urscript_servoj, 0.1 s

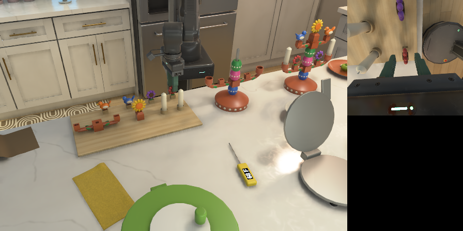R joints 13 36 87 0 57 -114, 521 -169 985, 0 0 -100, -98 -20 0, 42. Torso joints 488. Base. Camera 1571 -359 1613, -79 15 -59, 18 98 0
servoj([0.2194, 0.6217, 1.5223, 0.0021, 0.9937, -1.9876])
rq_move(159)
set_torso([0.488])
set_base([0.000, 0.000, 0.0000])

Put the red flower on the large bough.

servoj([0.2189, 0.6485, 1.5408, 0.0020, 0.9480, -1.9870])
rq_move(186)
